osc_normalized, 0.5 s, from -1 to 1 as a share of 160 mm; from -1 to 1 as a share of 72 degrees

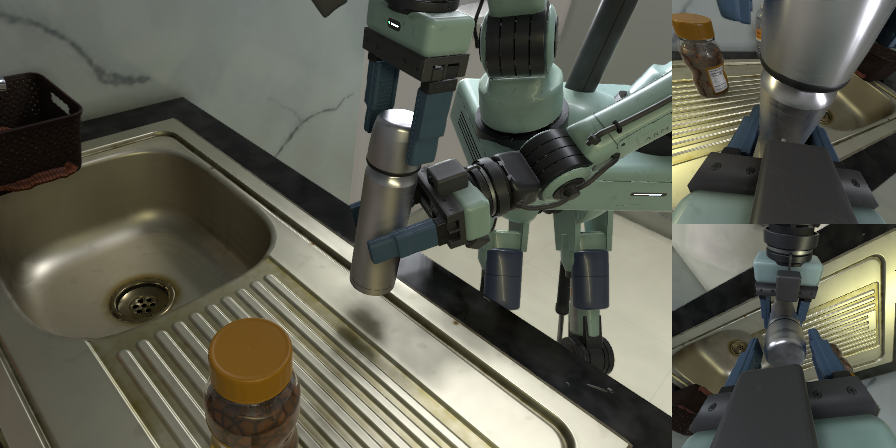R 281 -420 1007, 1 -1 -100, 90 43 1, 66. L 285 -437 889, 18 -94 -30, -98 -19 0, 59. Camera 740 -529 1235, -80 9 -59, 7 100 7

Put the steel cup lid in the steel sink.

[0.000, 0.000, -0.021, 0.008, -0.010, -0.828, -0.39, 0.000, 0.000, 0.000, 0.000, 0.000, 0.000, -0.06]
